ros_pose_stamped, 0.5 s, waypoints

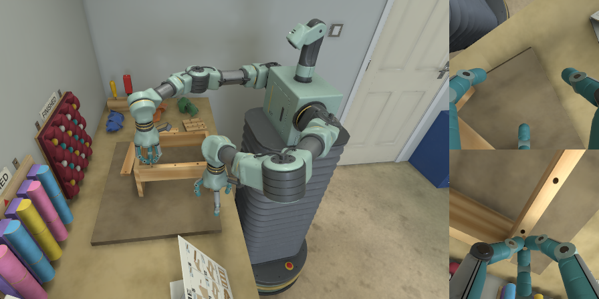R 614 35 226, 0 -1 -100, 8 100 -1, 2, tips 0 -8 146, 8 5 146, -9 5 146. L 400 220 164, 0 0 -100, 8 100 0, 108, tips 0 62 147, 53 -32 147, -54 -31 147. Base. Camera 556 827 900, -22 -75 -63, -97 24 6
right_pose: {position: {x: 0.6139, y: 0.0351, z: 0.2264}, orientation: {x: -0.040, y: -0.999, z: 0.004, w: 0.001}}
right_gripper: {position: 0.0024}
right_thumb: {thumb_x: 0.0000, thumb_y: -0.0084, thumb_z: 0.1458}
right_index: {index_x: 0.0083, index_y: 0.0047, index_z: 0.1458}
right_middle: {middle_x: -0.0085, middle_y: 0.0045, middle_z: 0.1463}
left_pose: {position: {x: 0.4003, y: 0.2205, z: 0.1639}, orientation: {x: 0.041, y: 0.999, z: -0.002, w: 0.001}}
left_gripper: {position: 0.1080}
left_thumb: {thumb_x: 0.0000, thumb_y: 0.0619, thumb_z: 0.1466}
left_index: {index_x: 0.0533, index_y: -0.0316, index_z: 0.1466}
left_middle: {middle_x: -0.0538, middle_y: -0.0311, middle_z: 0.1467}
base: {forward: 0.0000, left: 0.0000, turn_left: 0.000}

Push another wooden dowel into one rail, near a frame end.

right_pose: {position: {x: 0.6116, y: 0.0318, z: 0.2243}, orientation: {x: -0.040, y: -0.999, z: 0.002, w: 0.000}}
right_gripper: {position: 0.0000}
right_thumb: {thumb_x: 0.0000, thumb_y: 0.0020, thumb_z: 0.1401}
right_index: {index_x: -0.0052, index_y: -0.0034, index_z: 0.1372}
right_middle: {middle_x: 0.0065, middle_y: -0.0035, middle_z: 0.1373}
left_pose: {position: {x: 0.4004, y: 0.2202, z: 0.1640}, orientation: {x: 0.041, y: 0.999, z: -0.002, w: 0.001}}
left_gripper: {position: 0.1081}
left_thumb: {thumb_x: 0.0000, thumb_y: 0.0624, thumb_z: 0.1466}
left_index: {index_x: 0.0534, index_y: -0.0316, index_z: 0.1465}
left_middle: {middle_x: -0.0543, middle_y: -0.0317, middle_z: 0.1465}
base: {forward: 0.0000, left: -0.0001, turn_left: 0.000}
